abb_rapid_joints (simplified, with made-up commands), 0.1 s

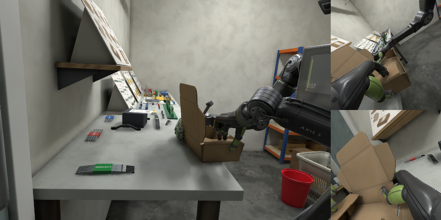R joints 20 15 -12 76 96 -42 -12, 574 -72 894, 9 95 -30, 97 -1 26, 0, tips 24 52 118, 21 68 126, 4 62 126, -12 57 121, -27 60 109. L joints 40 39 -40 99 90 -64 -43, 469 92 921, 6 -29 -96, -21 93 -30, 44, tips 15 -18 125, 24 -76 125, 6 -80 128, -10 -41 66, -21 -39 60. Torso joints 434. Base. Camera 722 729 1144, -7 -98 -19, -100 6 5
T_ROB_R: MoveAbsJ [20.5,14.5,-12.0,76.2,96.0,-41.9,-11.5], v10, fine, tool0;
T_ROB_R: g_MoveTo 0.0;
T_ROB_R: Set_thumb [23.9,51.7,118.0];
T_ROB_R: Set_index [21.5,67.7,125.5];
T_ROB_R: Set_middle [4.3,61.7,125.7];
T_ROB_R: Set_ring [-12.0,57.5,121.1];
T_ROB_R: Set_little [-27.4,60.2,109.2];
T_ROB_L: MoveAbsJ [39.8,39.2,-39.5,99.1,89.9,-64.2,-43.2], v10, fine, tool0;
T_ROB_L: g_MoveTo 44.3;
T_ROB_L: Set_thumb [15.1,-18.5,124.6];
T_ROB_L: Set_index [24.0,-75.5,125.1];
T_ROB_L: Set_middle [6.2,-80.1,127.7];
T_ROB_L: Set_ring [-9.9,-40.6,66.2];
T_ROB_L: Set_little [-21.0,-39.3,59.8];
Set_torso [434.3];
Set_base [0.0,0.0,0.0];

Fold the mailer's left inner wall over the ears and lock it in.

T_ROB_R: MoveAbsJ [18.3,14.2,-12.2,78.7,93.0,-37.7,-8.8], v100, fine, tool0;
T_ROB_R: Set_thumb [20.4,71.1,105.4];
T_ROB_R: Set_index [20.3,46.1,118.1];
T_ROB_R: Set_middle [4.6,52.4,122.3];
T_ROB_R: Set_ring [-11.7,54.3,119.9];
T_ROB_R: Set_little [-27.4,60.3,109.2];
T_ROB_L: MoveAbsJ [41.8,37.9,-39.8,94.5,92.3,-67.4,-48.0], v200, fine, tool0;
T_ROB_L: g_MoveTo 41.9;
T_ROB_L: Set_thumb [15.2,-18.1,124.6];
T_ROB_L: Set_index [24.1,-75.6,125.1];
T_ROB_L: Set_middle [5.8,-73.9,126.1];
T_ROB_L: Set_little [-20.7,-39.3,60.0];
Set_base [0.2,-0.1,0.0];
